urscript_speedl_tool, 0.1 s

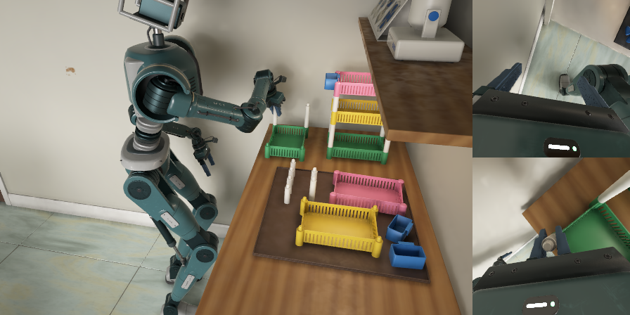R 168 645 1534, 31 88 36, 76 0 -65, 18. L -153 994 1635, 36 93 -9, -11 -5 -99, 110. Base. Camera 1554, -1 50 87, 100 2 0

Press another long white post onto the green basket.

speedl(in_tool([0.000, 0.000, 0.000, 0.00, 0.00, 0.00]), a=5) # right
rq_move(255) # right
speedl(in_tool([0.000, 0.000, 0.000, 0.00, 0.00, 0.00]), a=5) # left
rq_move(0) # left
set_base([0.000, 0.000, 0.00])
